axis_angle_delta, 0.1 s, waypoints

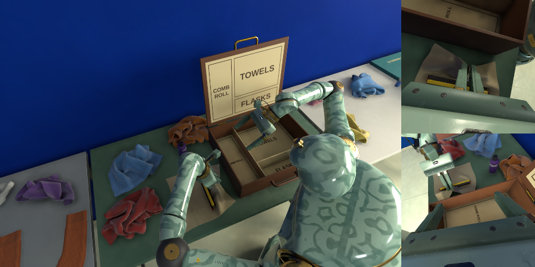R 464 -163 201, 50 59 -64, 76 -65 0, 110. L 490 0 76, -28 -41 -86, -82 57 0, 7. Base. Camera 252 423 924, 39 -53 -75, -84 -55 -5

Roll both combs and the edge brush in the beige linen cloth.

right position: 0.0 0.0 -0.1
left position: 0.8 1.3 0.6; rotation: 0.81 -0.57 -0.15 2.3; gripper: 0.7
base: 0.0 0.0 0.0
